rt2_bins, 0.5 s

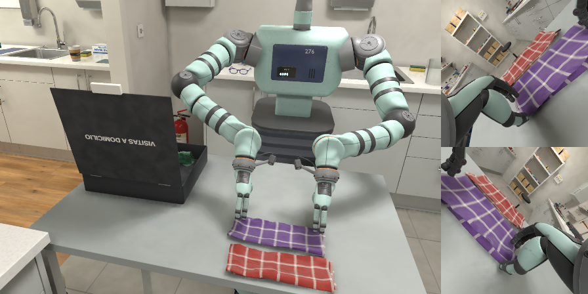R 567 -119 33, 7 0 -100, 100 -1 7, 39, tips 13 14 105, 18 65 105, 3 65 105. L 580 79 34, 7 0 -100, -100 1 -7, 34, tips 13 -16 104, 18 -63 105, 3 -62 105. Base. Camera 1335 -34 598, -89 -18 -43, -20 98 1

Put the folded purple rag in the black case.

0 129 129 124 129 129 128 131 128 128 128 128 128 128 128 128 128 129 128 124 128 128 128 147 128 128 128 128 128 128 128 128 128 128 128 128
